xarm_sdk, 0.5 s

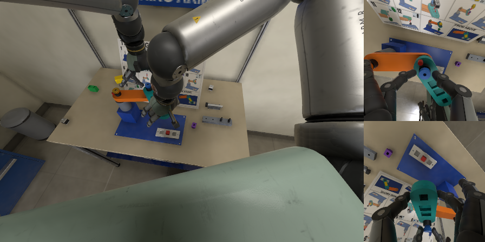R 429 -7 1050, 33 11 -94, -32 95 0, 51, tips 0 -36 145, 23 77 145, 0 32 146, -23 78 145. L 562 38 1088, 0 -1 -100, -25 -97 0, 32, tips 0 25 145, 23 -103 129, 0 -24 146, -23 -102 129. Base. Camera 121 -15 1483, 49 -11 -86, -22 -98 0
right.set_servo_cartesian([428.8, -7.3, 1050.4, -179.8, 20.2, -161.2])
right.set_gripper_position(342)
right.move_thumb(0.0, -36.1, 145.3)
right.move_index(23.0, 77.1, 144.9)
right.move_middle(0.0, 32.3, 146.1)
right.move_ring(-23.0, 78.2, 144.7)
left.set_servo_cartesian([562.3, 37.6, 1087.9, 179.8, -0.3, -14.2])
left.set_gripper_position(215)
left.move_thumb(0.0, 25.4, 144.9)
left.move_index(23.0, -102.6, 129.1)
left.move_middle(0.0, -24.2, 146.4)
left.move_ring(-23.0, -102.5, 129.3)
base.move(0.0, 0.0, 0.0)

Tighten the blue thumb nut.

right.set_servo_cartesian([428.7, -7.4, 1050.6, -179.8, 20.2, -161.3])
right.set_gripper_position(240)
right.move_thumb(0.0, -24.6, 143.7)
right.move_index(23.0, 77.2, 144.8)
right.move_middle(0.0, 15.7, 142.1)
right.move_ring(-23.0, 77.8, 144.9)
left.set_servo_cartesian([561.9, 37.9, 1088.0, 179.7, -0.2, 46.3])
left.move_thumb(0.0, 25.5, 144.8)
left.move_index(23.0, -103.0, 129.5)
left.move_middle(0.0, -23.8, 146.3)
left.move_ring(-23.0, -101.8, 128.8)
base.move(0.0, 0.1, 0.0)
